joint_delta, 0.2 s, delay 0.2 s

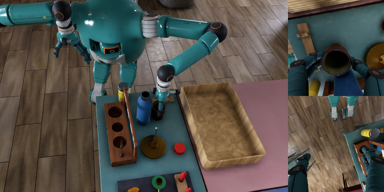R joints 135 63 -63 117 122 -103 1, 369 -93 292, 0 0 -100, 0 100 0, 126, tips 0 -75 146, 12 74 147, -12 74 147. L joints 139 101 -117 127 -83 71 55, 411 328 83, 1 0 -100, 99 10 1, 59, tips 0 40 146, 12 -36 147, -12 -37 147. Torso joints 352. Base. Camera 1151 300 1069, -63 -4 -78, -15 99 6

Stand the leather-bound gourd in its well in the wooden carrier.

L506503506500507510498481t500479495i500513498m500513498 B500500500
